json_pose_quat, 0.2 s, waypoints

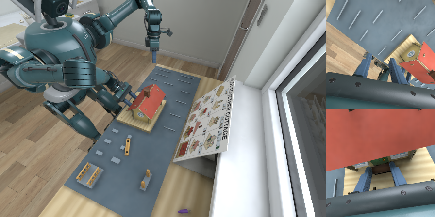R 386 7 60, 73 7 -68, 1 -100 -9, 43. L 404 223 231, 2 -1 -100, 47 -88 2, 42. Base. Camera 710 -463 679, -21 62 -76, 93 37 5
{"right": {"position": [0.386, 0.007, 0.060], "rotation": [0.043, -0.917, 0.013, -0.397], "gripper": 0.043}, "left": {"position": [0.404, 0.223, 0.231], "rotation": [0.007, 0.971, 0.241, 0.006], "gripper": 0.042}, "base": [0.000, 0.000, 0.000]}

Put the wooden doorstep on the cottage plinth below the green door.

{"right": {"position": [0.383, 0.003, 0.058], "rotation": [0.038, -0.923, 0.012, -0.382], "gripper": 0.034}, "left": {"position": [0.404, 0.223, 0.230], "rotation": [0.004, 0.970, 0.241, 0.005]}}
